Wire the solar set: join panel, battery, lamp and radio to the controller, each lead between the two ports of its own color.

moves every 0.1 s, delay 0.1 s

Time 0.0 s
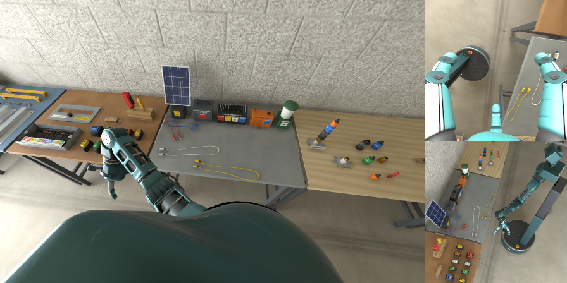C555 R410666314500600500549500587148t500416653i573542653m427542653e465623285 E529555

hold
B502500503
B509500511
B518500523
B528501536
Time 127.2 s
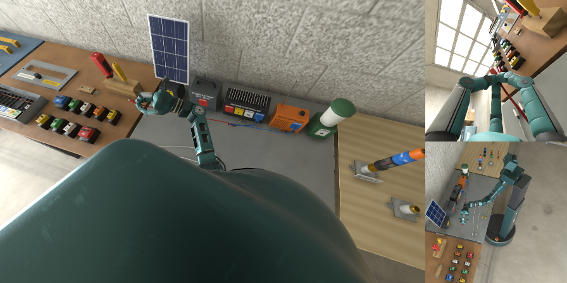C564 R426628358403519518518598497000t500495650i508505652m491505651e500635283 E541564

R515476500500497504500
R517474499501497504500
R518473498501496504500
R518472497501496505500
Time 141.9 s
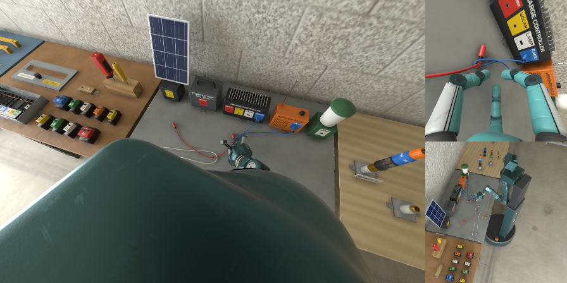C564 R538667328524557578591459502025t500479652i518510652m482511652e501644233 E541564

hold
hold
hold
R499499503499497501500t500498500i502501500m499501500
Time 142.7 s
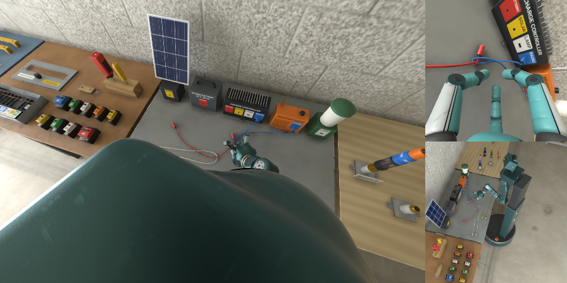C564 R537664330513559580590459515028t500478652i520511652m481511652e505645239 E541564

R491494517498482500500
R488496522498482500500
R485500525498483500500
R485509524498489501500
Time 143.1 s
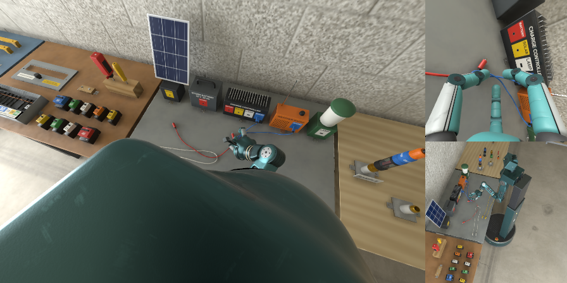C564 R532663339493561579583460538028t500478652i520511652m481511652e514645250 E541564

R487517520499495501500
R491522512
R496521506
R499518501
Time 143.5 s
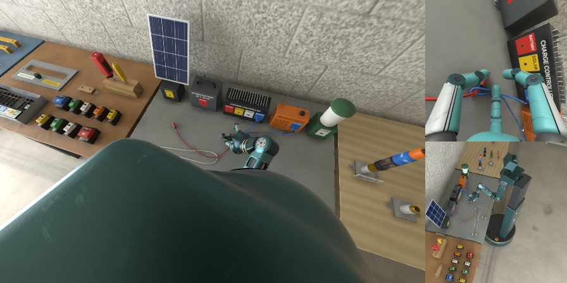C564 R528671344489562578582461542028t500478652i520511652m481511652e515645252 E541564

R500513500
R500508499
hold
hold
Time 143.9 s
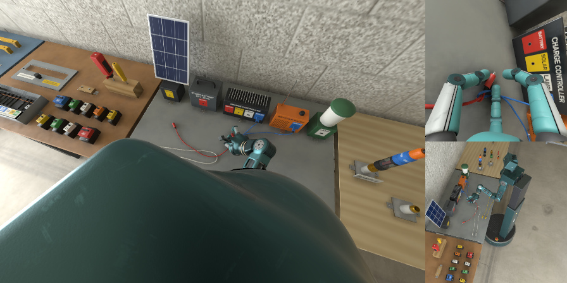C564 R528674345489561578582461542028t500478652i520511652m481511652e514645252 E541564

Rt500503500i498499500m501499500
R500502500t500505500i496498500m503498500
hold
Rt500503500i496498500m503498500
Rt500502499i498499499m502499499
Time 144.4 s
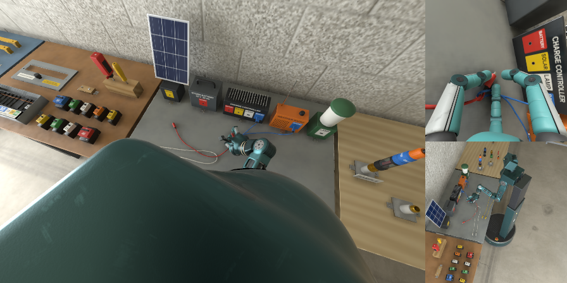C564 R528674345490561578582460542021t500482652i517510652m483510652e514645252 E541564

Rt500507497i492495496m508495496
Rt500512494i486492492m515492492
R499501500500500500500t500513494i484491491m517490491
R500501500t500507497i494497497m509495495
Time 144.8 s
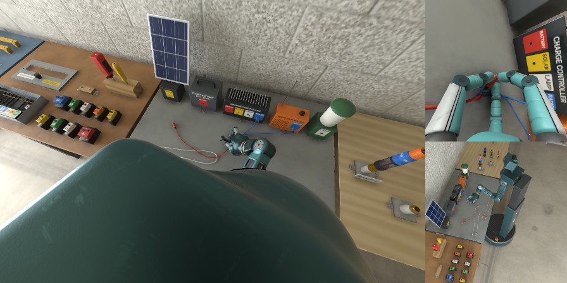C564 R528675344489562578582461542004t500488650i506503647m489506650e514645252 E541564

Ri500500501m508495496
hold
R500501500t500508496i498499499m511494494
Rt500511495i494497496m514492492
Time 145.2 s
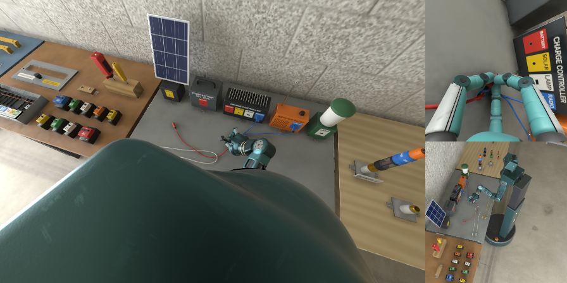C564 R528675345490561578582460542003t500488650i504502646m489506650e514645252 E541564

Ri494496496
Rt500511495
Rt500512494m515491491
hold
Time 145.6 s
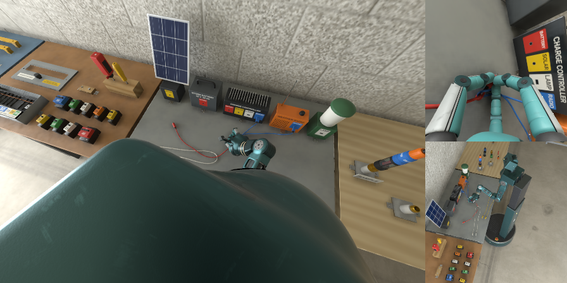C564 R528675345490561578582460542001t500489650i502501645m489506650e514645252 E541564

hold
R497501502
R494501504500499500500
R490501506500498500500
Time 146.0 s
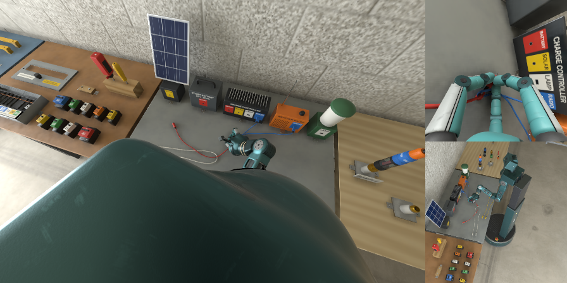C564 R527675345490561578582460542001t500489650i502501646m489506650e514645252 E541564

R487502508500497500500
R484502509500496500500
R482502509499496500500
R480502509499496501500
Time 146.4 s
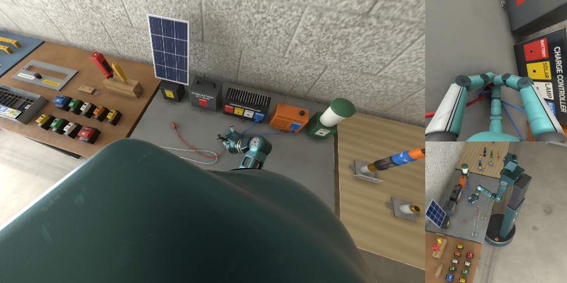C564 R522675348487561578580460545001t500489650i502501646m489506650e514645254 E541564

R478502509500496501500
R477503508500495501500
R477503508499495501500t500510495i496498498m513492492
R476504507499495501500t500511495i495497498m514492492
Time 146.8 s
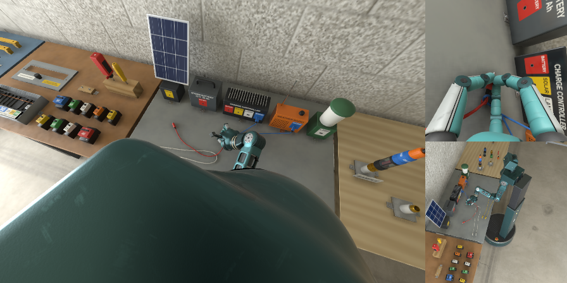C564 R514674352482561577576459550001t500489651i502501646m489506650e514644257 E541564

R475504507499496501500t500512494i494497497m516491491
R475505507499496501500t500511495i495497497m513492493
R477507505499496501500
R478507505499496501500t500511495i493496496m512493493
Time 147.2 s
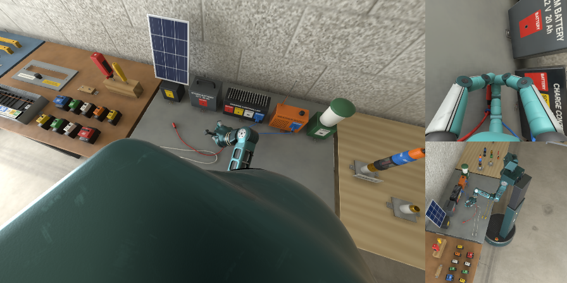C564 R507673355478561576574459554000t500491651i503502647m492504649e514644259 E541564

R479508505498496502500t500511494i492495495m513492492
R482507505499497502500t500512494i491495495
R486503506500497502500
R490499504m514492491
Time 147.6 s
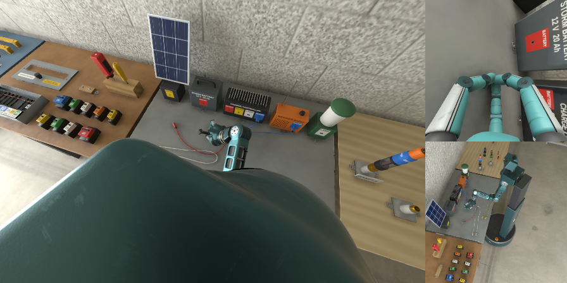C564 R500675356474562574571460558000t500491651i503502647m492504650e513644260 E541564

R495499501t500500501i506504505m498501502
R497500500t500501501i505503505m499500502
Rt500502501i504502505m500500502
Rt500504500i500500502m502499501
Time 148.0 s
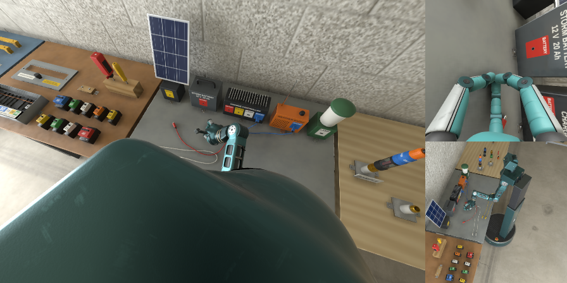C564 R497675357473562574571461559002t500491653i508504651m491505652e513644261 E541564

Rt500502500m501500501
R501495499500501500500t500492500i506503500m495503500
R502486498500502500500t500486499i511506499m490506499
R505479494500506500500i511506500m490506500
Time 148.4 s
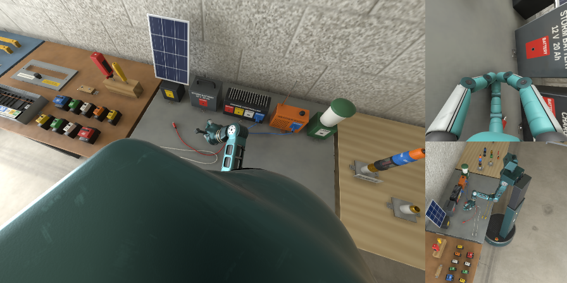C564 R497674357473562574571461558007t500488653i510506652m489506653e513644260 E541564

R509475490500510500500m493504500
R515477485500515500500t500497500
R521482481500517500500
R528488478500518500500
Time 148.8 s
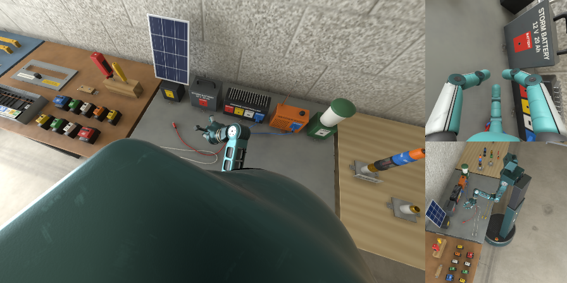C564 R502665352486562577580461546027t500478652i519511653m481511652e512645253 E541564

R533493477500518500500
R536498477500516499500
R537502478500513499500
R535504481501509500500
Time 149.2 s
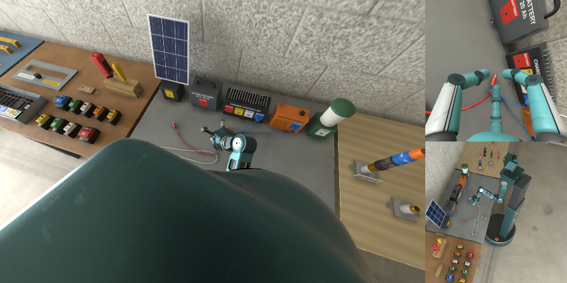C564 R516662343504562578588461526028t500477652i519511653m481511652e509645244 E541564

R531505485500506500500
R525505489500503500500
R519505492
R512504495
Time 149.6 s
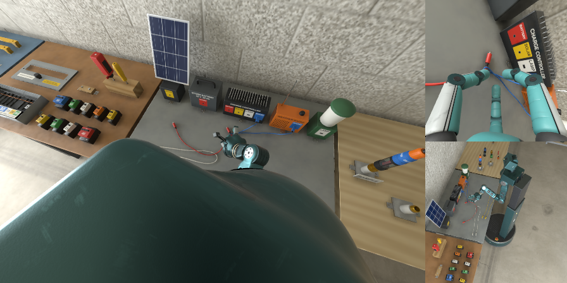C564 R528664337509561578590461520028t500477652i519511653m481511652e508645242 E541564

hold
hold
hold
R499500503501498500500t500503500i497498500m503498500
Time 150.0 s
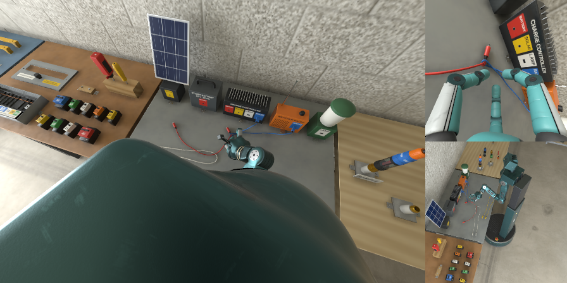C564 R531665336510562578590461520028t500477652i519511653m481511652e508645242 E541564

R497500506502495500500t500503499i496498498m503498499
R495501509502491500500t500506498i492495497m507496497
R494502512503489500500t500501500i499499500m501500500
R494504514504486500500t500503499i496498499m504498499
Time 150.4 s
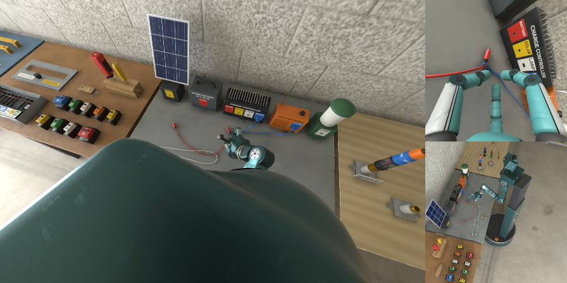C564 R529665339503560580588460527017t500482651i514508651m485508651e510645245 E541564

R493506516504485500500t500499502i503501502m498501502
R492509517504486500500t500501500i498499500m502499500
R492513515504487500500t500499501i503502501m498501501
R495515511503490500500
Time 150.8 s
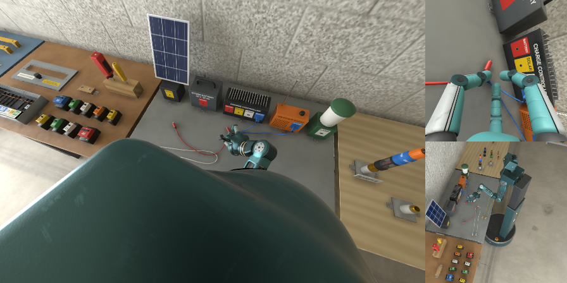C564 R525669346485554583580458542017t500482652i514508652m486508652e514645251 E541564

R497515507501494500500
R499514504
R500511502t500503500i498499500m502499500
R500507500t500505500i496498500m503498500
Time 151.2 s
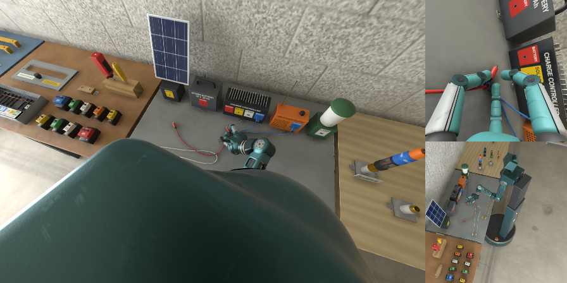C564 R524674348480553582578457546020t500482653i516510652m485509652e515645253 E541564

R500504500t500505500m503498501
R500503500t500505500i496498500m502499501
R500503500i496498500m503498501
R499503500t500504498i495497498m504498498
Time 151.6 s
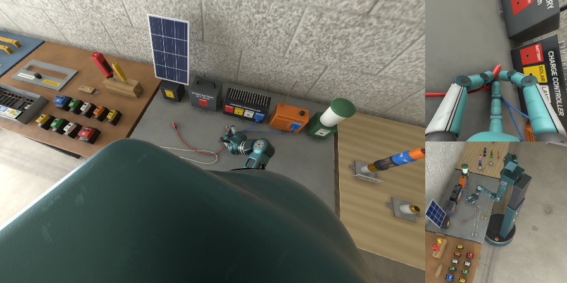C564 R524675348480553582578457546010t500487653i512507652m488507652e515645253 E541564

Rt500507497i493496496m508496496
R499503501i494496497
hold
R499502500500500501500t500505498i497498499m508495496
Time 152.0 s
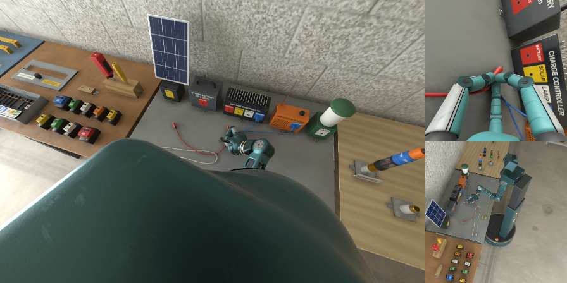C564 R524675348480553582578457546002t500491652i506504650m489506652e515645253 E541564

R499500500t500506497i496498497m509495495
R499497500t500507497i495497497m511494494
R499494500t500508496i494497496m511493493
R499490500t500506497i495497497m510494494
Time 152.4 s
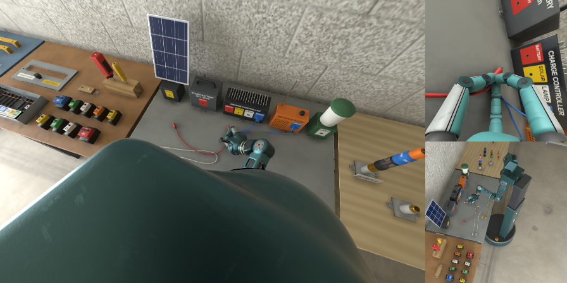C564 R524674348480553582578458546000t500492651i505503649m491505652e515645253 E541564

R500486500t500503499i499499500m506497497
R500485500t500502499i500500501m504498498
R500489501
Rt500503499i498499499m505497498
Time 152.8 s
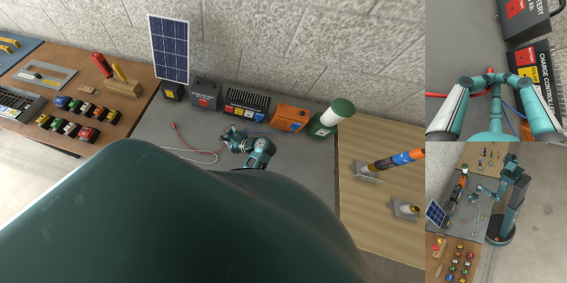C564 R524669348480553582578458546001t500491651i506504651m491505651e515644254 E541564

hold
hold
Rt500504498i497498498m506497497
R499500500t500506497i495497497m508495495
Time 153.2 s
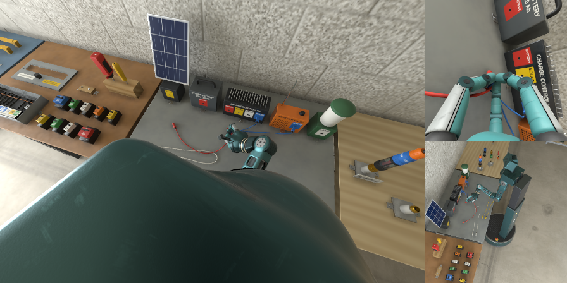C564 R524668348480553582578458546001t500491652i506504650m491505652e515644254 E541564

R497500501t500507497i494497497m509495495
R494499502
R492499502i494497497m509495495
R491499502t500507496i493496496m510494494
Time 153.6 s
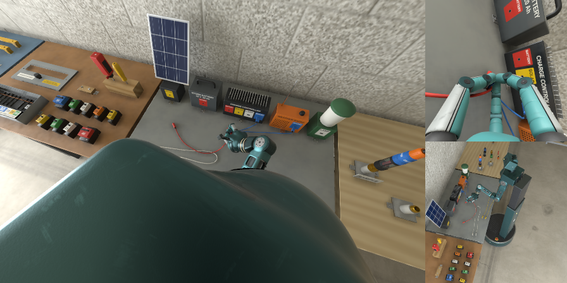C564 R522668349480553583578458546000t500492652i506503650m492505652e515644253 E541564

R490499502t500508496m511494494
R489499503t500509495i491495494m513493492
R488499503t500511494i489494493m514492491
R489499502t500512493i488493492m516491490
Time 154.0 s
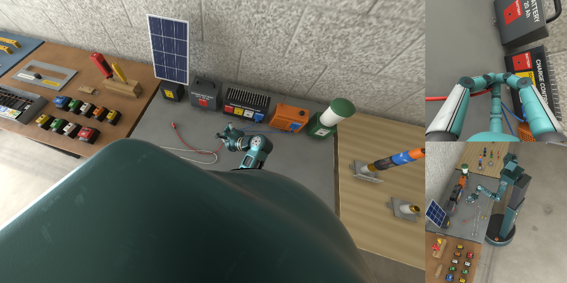C564 R519668350481553583578457545000t500492652i505503650m492505652e514645253 E541564

R490499502
R494500501t500511494
R496500500
hold
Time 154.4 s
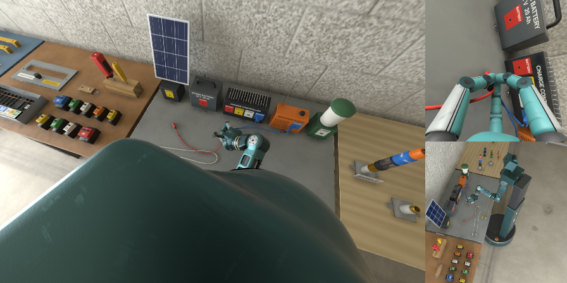C564 R517668350480553583578457546000t500493651i505503650m492504651e514645253 E541564

hold
hold
R499502496
R501504492
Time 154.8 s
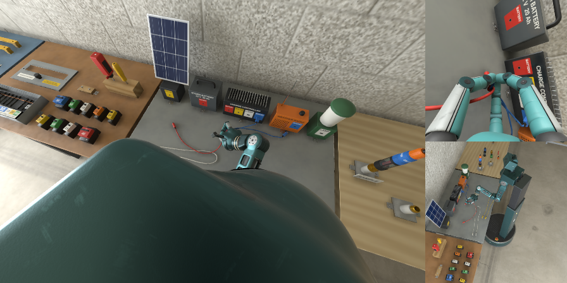C564 R517667350480553583578457546000t500493651i505503650m492504651e514645253 E541564

R503506490
R503508490
R503509490
R502509492
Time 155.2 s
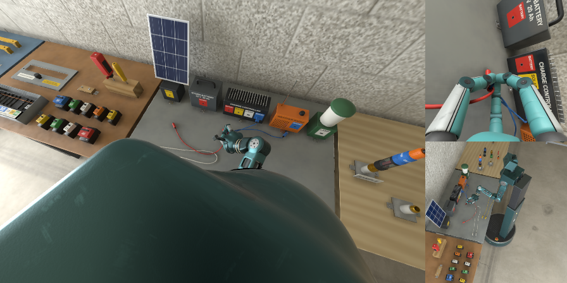C564 R519670347480553583578457546000t500493651i505503650m493504651e513645250 E541564

R501508494
R500507495m514492491
R500505497t500505496i494497495m508495494
R499503498t500494500i505503500m497502499
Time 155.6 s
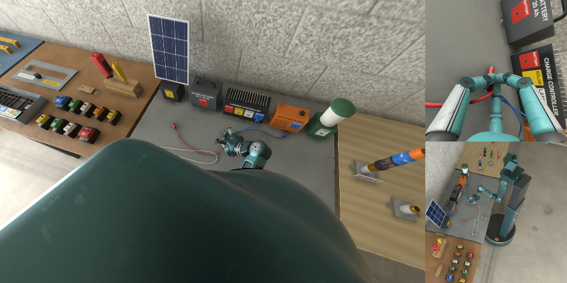C564 R520672345480552583578457546000t500493651i505503650m493504651e512645249 E541564

R499502499t500486501i513507502m489506501
Rt500486502i513507503m488507502
Rt500491501m489506502
Rt500497500m492505501
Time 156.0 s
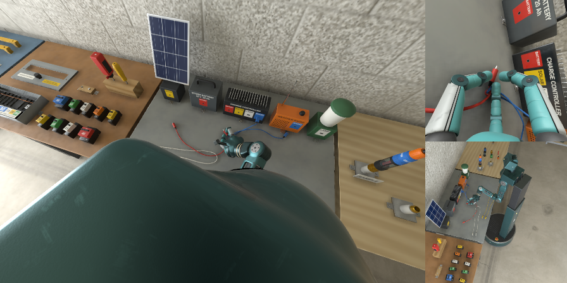C564 R520673345480553582578458546023t500479652i517510652m484509652e512645249 E541564

Rm494504502
hold
R500499500
R500497500
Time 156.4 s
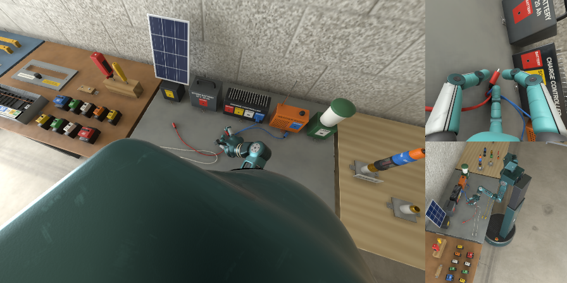C564 R520673345480553582578458546029t500478652i519511652m479512653e512645249 E541564

R500494500m499501500
R500490500m501500500
R500484500m503498499
R502480499500501500500
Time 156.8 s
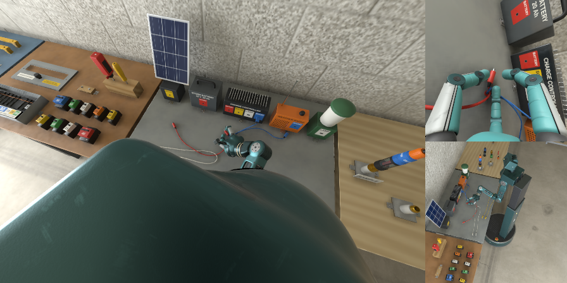C564 R520670345480553582578458546030t500478652i519511652m478513653e513645249 E541564

R509480491500507500500
R518482482500513500500
R522486476500516500500
R521491477500516500500
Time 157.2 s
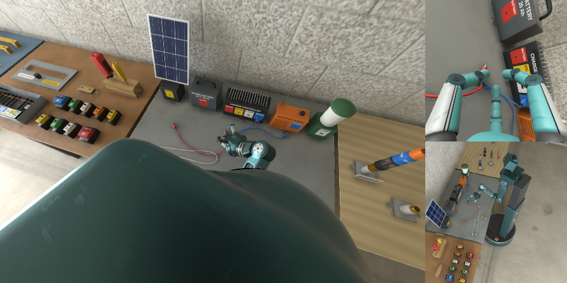C564 R525662340490553584583458537028t500478652i519511652m480511652e510645244 E541564

R513496486500510500500
R506499495
hold
hold
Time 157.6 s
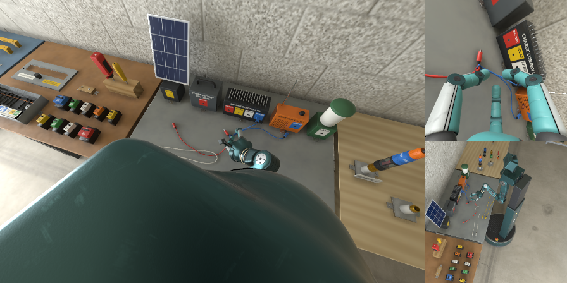C564 R530660335500553585587458527028t500478652i519511652m480511652e508645242 E541564

R509498499499504500500t500497500i503502500m498501500
R518496498497507501500t500493500i506504500m495503500
R529494497496510502500
R537494497494512502500
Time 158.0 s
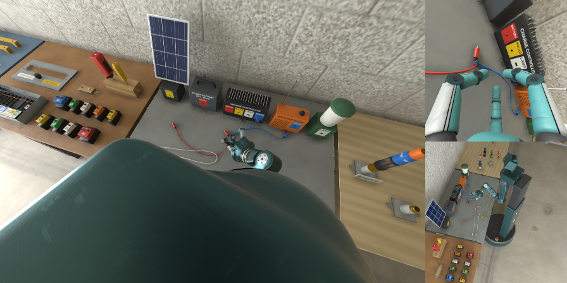C564 R535660334505555583589459522036t500473652i523513652m477513652e509645244 E541564

R545495497493515502500
R550496497493516502500
R552496497493517503500
R552497498492516503500
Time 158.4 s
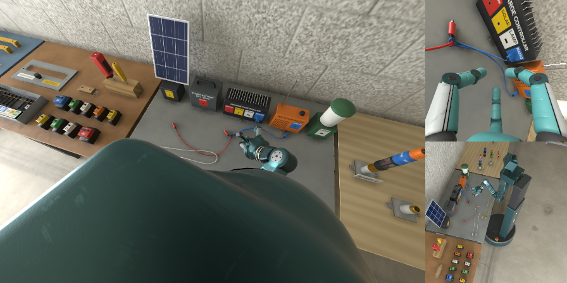C564 R554658333519563575593464507041t500471652i525514652m475514652e518644251 E541564

R552499499492516502500
R552500500493516502500
R550502501494515502500
R548503502494513502500
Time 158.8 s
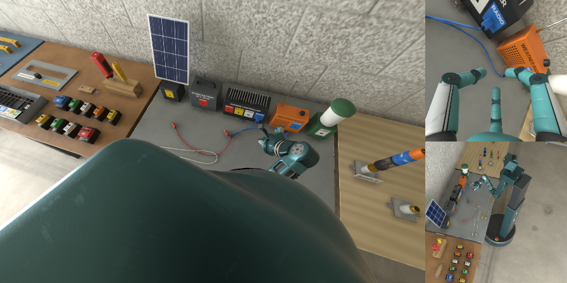C564 R576658332532571562594467489041t500471652i525514652m475514652e529641259 E541564

R541505504495511501500
R534506505496509501500
R524507507497507500500
R516506508498504500500
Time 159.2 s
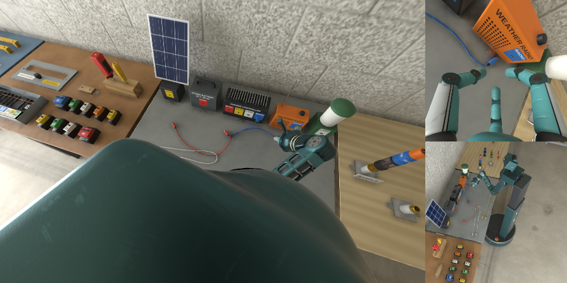C564 R593660334539576552592468477041t500471652i525514652m475514652e538638265 E541564

R507505505
R502501502
hold
hold
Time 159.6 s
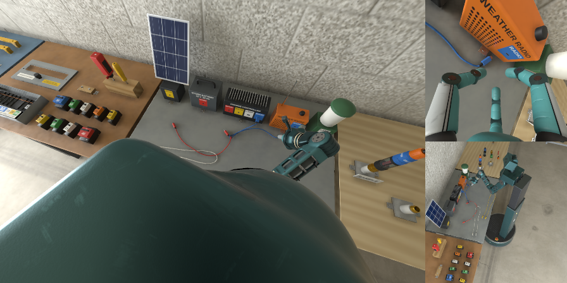C564 R595661335540577550592468476041t500471652i525514652m475514652e539637266 E541564

R499502505500501500500t500502500i498499500m502499500
R498505510t500504500i496498500m504498500
R498509515500502500500t500504500m504498500
R497513516500502500500t500504500i496498500m503498500
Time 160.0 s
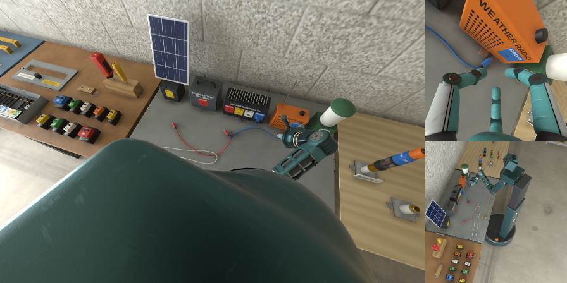C564 R595663338541577550591468475036t500474652i523513652m478513652e539637267 E541564

R498516516500502500500t500503499i496498498m504498498
R499518513t500501500i499499500m501499500
R501518509500501500500t500503500i496498499m504498499
R501516505t500507497i491495496m510494496
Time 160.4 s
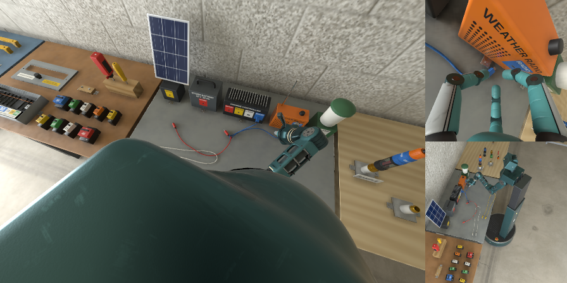C564 R594670344542577549591468473029t500477652i520511652m481511652e538636269 E541564

R500513502t500501500i499499500m501499500
R500510500t500497501i504502502m496502502
Rt500496502
R500502500
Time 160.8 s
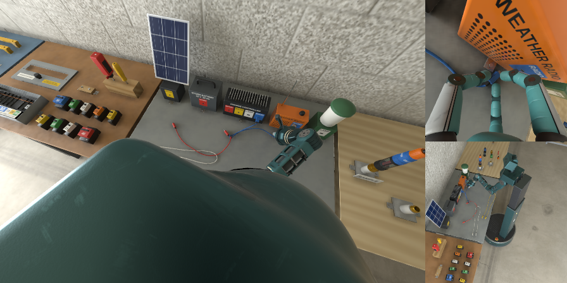C564 R595674345542577549591468472026t500479651i519511652m482511652e538637269 E541564

Rt500500501i498499500m502499500
Rt500503501i496498500m504498500
hold
Rt500504500i496498500m503498500
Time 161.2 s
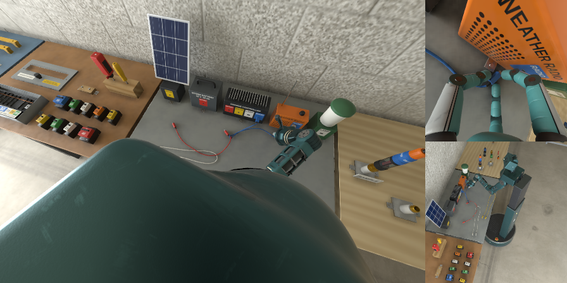C564 R594674345542577549591468472020t500482652i516509652m484509652e538637269 E541564

Rt500503499i495497498m506497498
Rt500508496i489493494m512493494
R500501500t500510496i487493493m514492493
R500501500t500505498i495497498m507496497
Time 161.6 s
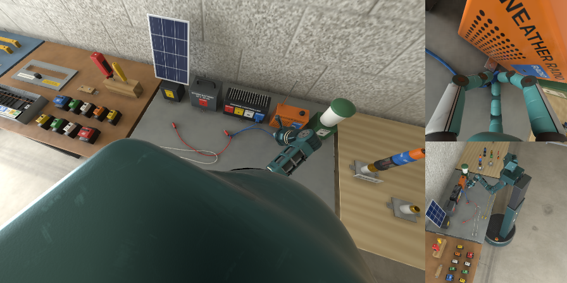C564 R594675345542577549591468472006t500485651i505503647m488507651e537637269 E541564

Rt500503499i502501502m504498498
R500501500
hold
Ri501500500m506496497
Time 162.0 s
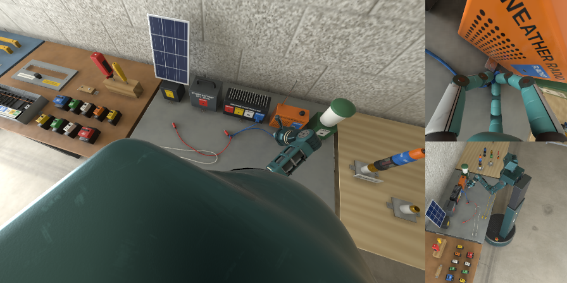C564 R594675345542577549591468472009t500485651i508504649m487507652e538637269 E541564

Rt500505498i498499499m508495496
R500499500t500506497i496498497m510494494
R500496500t500507497i495497497m511493494
R500492500t500506497i498499499m509494495
R500489500t500503499i504502502m504497498
